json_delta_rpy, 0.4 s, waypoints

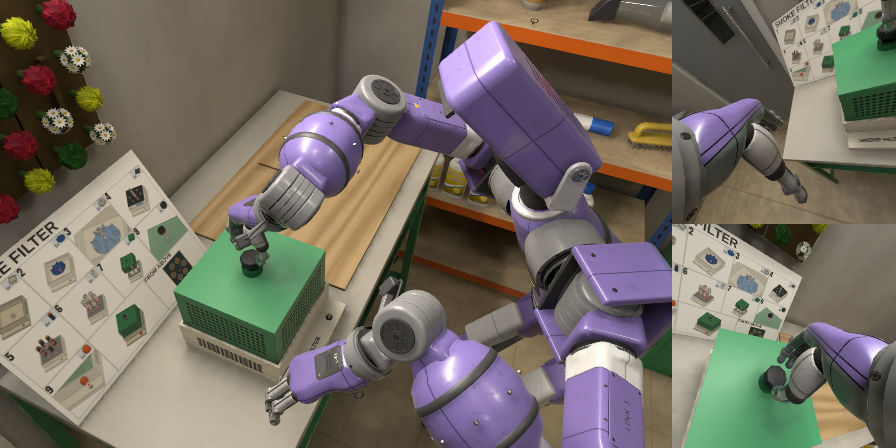R 596 -12 225, 1 0 -100, 55 -84 1, 37, tips 13 21 124, 25 72 126, 6 73 126, -10 43 56. L 504 253 202, 0 0 -100, -100 0 0, 96, tips 15 12 123, 21 -106 124, 4 -106 125, -13 -107 122. Base. Camera 536 566 882, -11 -69 -72, -99 11 4

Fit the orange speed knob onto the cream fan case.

{"right": {"position": {"x": -27.2, "y": -25.8, "z": 20.0}, "rotation": {"roll": 0.0, "pitch": 0.0, "yaw": -0.1}, "grip": 0.63, "thumb": {"thumb_x": 1.0, "thumb_y": -12.0, "thumb_z": 0.0}, "index": {"index_x": -1.0, "index_y": 12.0, "index_z": 0.1}, "middle": {"middle_x": 0.0, "middle_y": 11.4, "middle_z": -1.0}, "ring": {"ring_x": 0.1, "ring_y": -2.5, "ring_z": 9.0}}, "left": {"position": {"x": -0.2, "y": -0.1, "z": 0.2}}, "base": {"forward": 0.1, "left": 0.0, "turn_left": 0.0}}
